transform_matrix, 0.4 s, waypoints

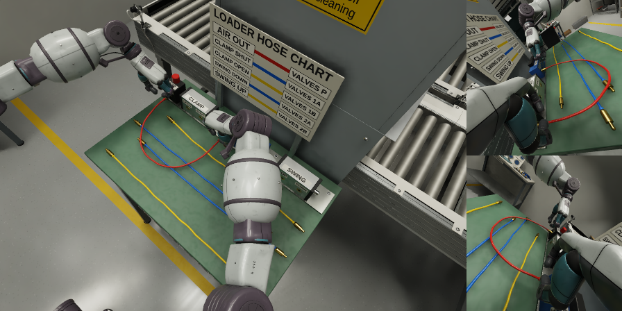R 868 32 948, 14 9 -99, 10 99 10, 9, tips 24 38 133, 26 79 136, 9 54 93. L 872 339 933, 8 -7 -99, -28 96 -9, 9, tips 24 -37 133, 26 -79 135, 8 -54 95. Base. Camera 461 -324 1746, 42 29 -86, 65 -76 6
right matrix: -0.986 0.100 0.136 0.868 0.113 0.990 0.089 0.032 -0.126 0.103 -0.987 0.948; gripper: 0.009; thumb: 0.024 0.038 0.133; index: 0.026 0.079 0.136; middle: 0.009 0.054 0.093
left matrix: -0.956 -0.281 0.081 0.872 -0.287 0.955 -0.074 0.339 -0.057 -0.094 -0.994 0.933; gripper: 0.009; thumb: 0.024 -0.037 0.133; index: 0.026 -0.079 0.135; middle: 0.008 -0.054 0.095
base: 0.000 0.000 0.000

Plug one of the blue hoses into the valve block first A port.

right matrix: -0.833 0.545 0.099 0.816 0.550 0.834 0.037 -0.108 -0.062 0.085 -0.994 0.974
left matrix: -0.740 -0.670 0.065 0.821 -0.673 0.739 -0.042 0.325 -0.020 -0.075 -0.997 0.967; index: 0.025 -0.079 0.135; middle: 0.008 -0.054 0.093
